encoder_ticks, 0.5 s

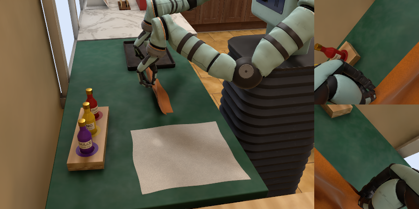R joints 46 38 -46 96 75 -106 88, 488 -154 119, -31 1 -95, 95 -4 -31, 0, tips 10 36 102, 16 45 106, 3 47 104. L joints 43 12 -31 86 61 -120 79, 498 62 119, -31 2 -95, -95 5 31, 0, tips 13 -37 102, 18 -46 106, 3 -46 103. Torso joints 328. Base. Camera 623 926 604, -14 -82 -55, -99 16 0
2575,2480,1530,3143,2904,844,3051,0,10,36,102,16,45,106,3,47,104,2543,2188,1698,3022,2747,688,2951,0,13,-37,102,18,-46,106,3,-46,103,328,0,0,2048

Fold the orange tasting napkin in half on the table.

2575,2418,1516,2975,2766,1016,2913,0,14,47,98,16,32,101,3,44,103,2581,2180,1651,2839,2622,945,2820,0,15,-47,98,17,-33,100,3,-44,102,328,0,0,2048
